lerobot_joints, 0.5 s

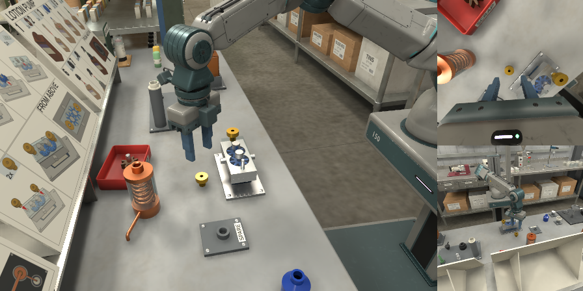R joints 29 59 63 76 -53 76 -100, 669 41 903, -1 -1 -100, -71 -70 1, 46. Torso joints 461. Base. Camera 681 594 1296, -8 -81 -57, -99 13 -4
{"j1.pos": 28.6, "j2.pos": 59.3, "j3.pos": 63.5, "j4.pos": 75.8, "j5.pos": -52.6, "j6.pos": 76.3, "j7.pos": -99.6, "grip.pos": 42, "t1.pos": 460.8, "forward.pos": 0.0, "left.pos": 0.0, "turn_left.pos": 0.0}

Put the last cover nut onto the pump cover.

{"j1.pos": 30.6, "j2.pos": 67.2, "j3.pos": 69.9, "j4.pos": 77.8, "j5.pos": -62.9, "j6.pos": 77.1, "j7.pos": -155.4, "grip.pos": 42, "t1.pos": 461.6, "forward.pos": 0.0, "left.pos": 0.0, "turn_left.pos": 0.0}
